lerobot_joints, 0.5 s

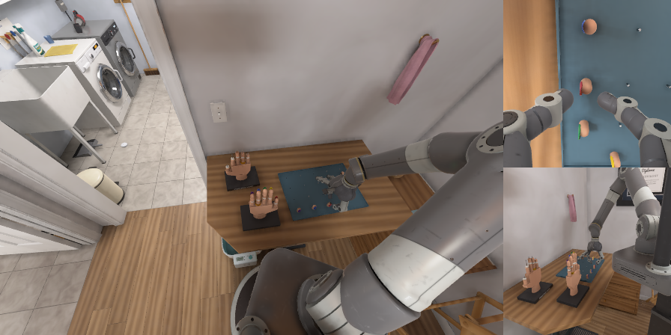R joints 34 41 30 121 -50 31 -10, 512 -50 70, 3 2 -100, 86 51 4, 28, tips 0 -29 175, 30 124 157, 0 23 178, -30 123 159. Torso joints 859. Base. Head 20 54. Camera 9 182 879, 55 20 -81, 34 -94 0
{"j1.pos": 33.8, "j2.pos": 40.6, "j3.pos": 30.3, "j4.pos": 121.5, "j5.pos": -50.3, "j6.pos": 30.9, "j7.pos": -9.7, "grip.pos": 18, "thumb_x.pos": 0.0, "thumb_y.pos": -28.5, "thumb_z.pos": 175.5, "index_x.pos": 30.3, "index_y.pos": 123.9, "index_z.pos": 157.4, "middle_x.pos": 0.0, "middle_y.pos": 22.7, "middle_z.pos": 177.6, "ring_x.pos": -30.3, "ring_y.pos": 123.1, "ring_z.pos": 158.5, "t1.pos": 859.3, "forward.pos": 0.0, "left.pos": 0.0, "turn_left.pos": 0.0, "pan.pos": 20.0, "tilt.pos": 54.0}

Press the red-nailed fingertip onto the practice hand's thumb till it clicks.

{"j1.pos": 32.5, "j2.pos": 41.6, "j3.pos": 28.8, "j4.pos": 121.4, "j5.pos": -51.1, "j6.pos": 29.4, "j7.pos": -8.1, "grip.pos": 19, "thumb_x.pos": 0.0, "thumb_y.pos": -27.6, "thumb_z.pos": 175.6, "index_x.pos": 30.3, "index_y.pos": 125.2, "index_z.pos": 157.0, "middle_x.pos": 0.0, "middle_y.pos": 25.5, "middle_z.pos": 178.1, "ring_x.pos": -30.3, "ring_y.pos": 125.4, "ring_z.pos": 156.2, "t1.pos": 859.2, "forward.pos": 0.0, "left.pos": 0.0, "turn_left.pos": 0.0, "pan.pos": 20.0, "tilt.pos": 54.0}
